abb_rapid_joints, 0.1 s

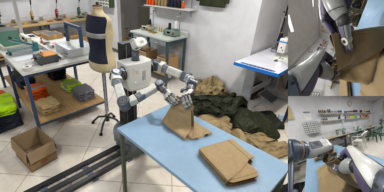R joints 68 20 -66 107 -3 -91 121, 661 -20 896, 75 39 -53, 61 -70 35, 1, tips 14 38 126, 23 53 126, 4 55 127, -13 48 122, -28 49 109. L joints 82 18 -65 63 95 -38 -67, 766 -25 896, 69 -26 -68, 2 94 -34, 1, tips 16 -38 124, 22 -55 126, 4 -54 126, -12 -48 122, -28 -49 109. Torso joints 458. Base. Camera 1748 -1102 1725, -73 51 -46, 58 82 0
T_ROB_R: MoveAbsJ [68.0,20.2,-66.1,107.4,-3.4,-91.1,121.2], vmax, fine, tool0;
T_ROB_R: g_MoveTo 1.0;
T_ROB_R: Set_thumb [14.0,38.0,126.0];
T_ROB_R: Set_index [22.6,53.1,126.5];
T_ROB_R: Set_middle [4.0,54.8,127.3];
T_ROB_R: Set_ring [-13.0,47.8,122.3];
T_ROB_R: Set_little [-28.0,48.9,108.7];
T_ROB_L: MoveAbsJ [82.3,18.1,-65.5,62.6,95.4,-38.5,-66.8], vmax, fine, tool0;
T_ROB_L: g_MoveTo 1.4;
T_ROB_L: Set_thumb [16.4,-37.9,124.0];
T_ROB_L: Set_index [21.6,-55.0,125.9];
T_ROB_L: Set_middle [3.8,-53.7,125.6];
T_ROB_L: Set_ring [-12.4,-47.7,121.8];
T_ROB_L: Set_little [-27.5,-48.8,109.5];
Set_torso [458.0];
Set_base [0.0,0.0,0.0];

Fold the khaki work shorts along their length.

T_ROB_R: MoveAbsJ [67.9,21.1,-65.1,108.3,-3.0,-90.8,121.4], vmax, fine, tool0;
T_ROB_R: g_MoveTo 0.0;
T_ROB_R: Set_thumb [19.8,79.7,104.5];
T_ROB_R: Set_index [18.4,30.0,115.4];
T_ROB_R: Set_middle [4.9,40.7,119.8];
T_ROB_R: Set_ring [-12.9,47.5,122.0];
T_ROB_R: Set_little [-27.5,49.3,108.7];
T_ROB_L: MoveAbsJ [83.2,17.3,-65.7,62.0,95.1,-39.3,-66.8], vmax, fine, tool0;
T_ROB_L: g_MoveTo 0.0;
T_ROB_L: Set_thumb [16.3,-52.0,118.7];
T_ROB_L: Set_index [20.6,-44.0,121.8];
T_ROB_L: Set_middle [4.1,-48.3,123.0];
T_ROB_L: Set_ring [-12.2,-48.1,121.6];
T_ROB_L: Set_little [-27.6,-49.2,109.4];
Set_base [-0.1,0.1,0.0];
